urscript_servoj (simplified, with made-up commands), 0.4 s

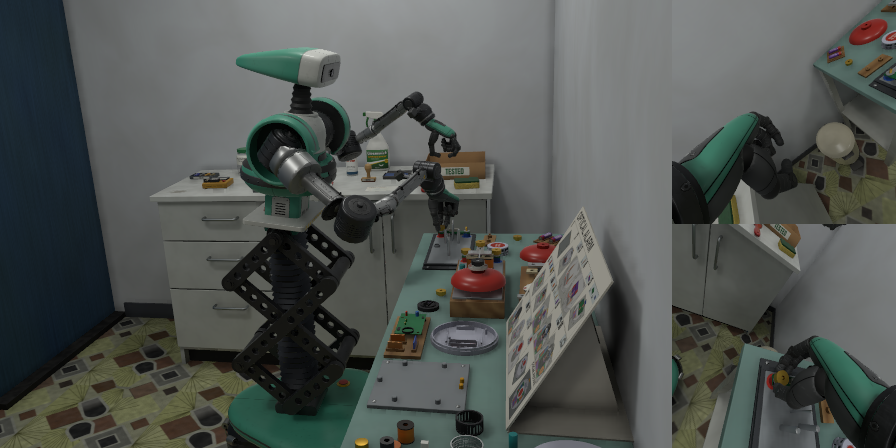R joints 60 28 -64 106 61 -66 -3, 441 56 46, 0 0 -100, 35 94 0, 17, tips 15 33 124, 24 63 126, 7 66 125, -9 40 60, -21 39 54. L joints 2 65 27 127 68 -86 19, 431 363 192, 0 0 -100, -100 9 0, 12, tips 18 -28 106, 18 -66 108, 6 -43 74, -9 -40 66, -22 -39 59. Torso joints 238. Base. Camera 647 -1959 648, -25 93 -28, 97 24 -7
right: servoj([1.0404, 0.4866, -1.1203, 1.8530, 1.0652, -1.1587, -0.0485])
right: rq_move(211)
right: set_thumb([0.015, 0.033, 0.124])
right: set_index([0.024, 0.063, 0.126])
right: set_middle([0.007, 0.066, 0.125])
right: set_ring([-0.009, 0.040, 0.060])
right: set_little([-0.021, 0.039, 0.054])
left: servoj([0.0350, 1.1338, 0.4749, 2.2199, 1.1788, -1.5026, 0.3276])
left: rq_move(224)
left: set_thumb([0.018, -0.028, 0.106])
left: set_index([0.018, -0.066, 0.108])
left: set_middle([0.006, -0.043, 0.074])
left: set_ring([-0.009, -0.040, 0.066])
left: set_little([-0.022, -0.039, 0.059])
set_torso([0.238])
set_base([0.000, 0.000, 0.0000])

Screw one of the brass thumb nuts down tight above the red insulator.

right: servoj([1.0162, 0.4886, -1.1158, 1.9035, 0.9307, -1.1752, 0.1440])
right: rq_move(250)
right: set_thumb([0.016, 0.044, 0.120])
right: set_index([0.023, 0.058, 0.125])
right: set_middle([0.006, 0.060, 0.123])
right: set_ring([-0.010, 0.041, 0.056])
right: set_little([-0.021, 0.040, 0.052])
left: servoj([0.0364, 1.1357, 0.4740, 2.2198, 1.1789, -1.5024, 0.3286])
left: rq_move(223)
left: set_index([0.017, -0.066, 0.107])
left: set_ring([-0.010, -0.040, 0.066])
left: set_little([-0.021, -0.039, 0.059])
